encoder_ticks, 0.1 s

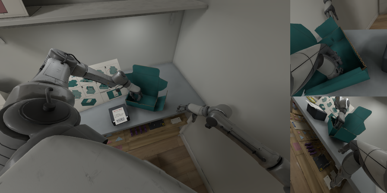R joints 37 40 -60 105 62 -43 -15, 562 -47 50, 4 13 -99, 27 95 14, 104, tips 9 -9 133, 25 111 135, 7 115 135, -11 43 76. L joints 51 68 -100 79 -21 30 73, 550 349 17, 0 -2 -100, -33 94 -1, 8, tips 17 -39 132, 25 -63 134, 6 -64 134, -11 -44 67. Torso joints 825. Base. Head 28 52. Camera 118 35 717, 54 29 -79, 47 -88 0
2471,2500,1365,3237,2753,1553,1878,104,9,-9,133,25,111,135,7,115,135,-11,43,76,2632,2820,914,2944,1810,2384,2877,8,17,-39,132,25,-63,134,6,-64,134,-11,-44,67,825,0,0,2048,2369,2637

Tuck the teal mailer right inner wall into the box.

2473,2497,1365,3234,2756,1555,1875,100,10,-5,134,25,110,135,7,111,135,-11,44,72,2618,2809,917,2930,1815,2384,2865,12,16,-37,133,25,-65,135,7,-66,135,-11,-44,68,824,0,0,2048,2368,2637
